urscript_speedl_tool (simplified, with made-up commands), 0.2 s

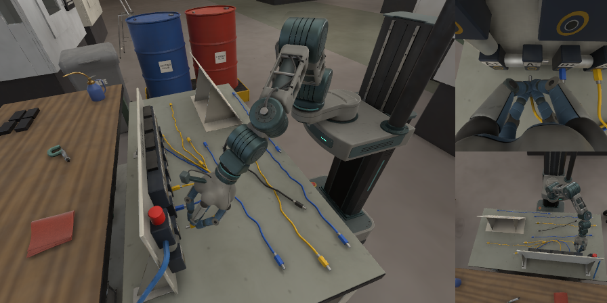R -118 527 343, -55 81 -19, 31 41 86, 0, tips 0 -5 157, 10 0 158, 0 13 160, -15 0 160. Base. Camera 632, -4 65 76, 100 6 0

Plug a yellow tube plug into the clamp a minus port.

speedl(in_tool([-0.002, 0.004, 0.020, -0.02, 0.06, 0.06]), a=5)
rq_move(255)
set_thumb([0.000, 0.000, 0.000])
set_index([0.000, 0.000, 0.000])
set_middle([0.000, 0.000, 0.000])
set_ring([0.000, 0.000, 0.000])
set_base([0.000, 0.000, 0.00])
